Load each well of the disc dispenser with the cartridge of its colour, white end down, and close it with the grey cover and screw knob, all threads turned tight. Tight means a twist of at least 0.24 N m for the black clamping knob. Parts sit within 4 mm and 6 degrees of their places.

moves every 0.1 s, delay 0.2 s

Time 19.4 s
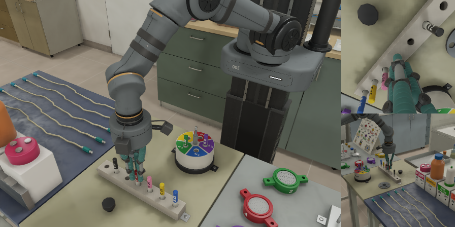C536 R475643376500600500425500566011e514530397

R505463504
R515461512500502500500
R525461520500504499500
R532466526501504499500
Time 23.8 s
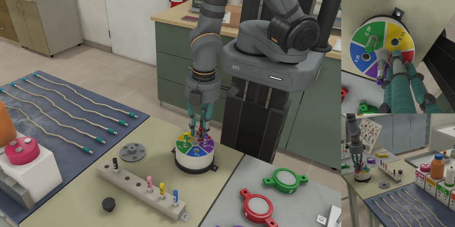C536 R522635414500600500440500580026e542505419

R498456496500496500500
R494455489500493500500
R487462478500491499500
R481473467500491499500
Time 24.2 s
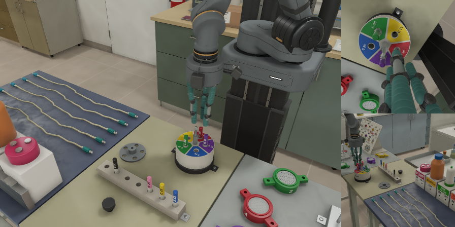C536 R522618413499600500437500577026e557496423

R476486459500491500500
R474498454500491500500
R473505453500491500500
R473507452499491500500
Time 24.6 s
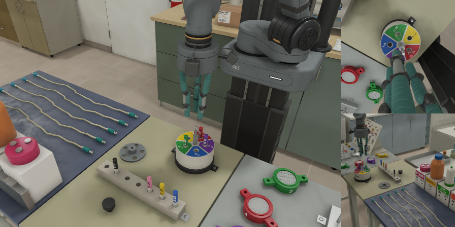C536 R513608399499600500427499568026e553498416

R473510453499491500500
R474515455499491500500
R475524458499491500500
R479534464498491500500
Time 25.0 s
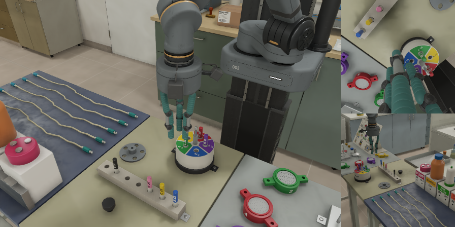C536 R501611379500600501418499558026e540506403

R485541474498493501500
R491544485499495501500
R496541493499497501500
R499535498
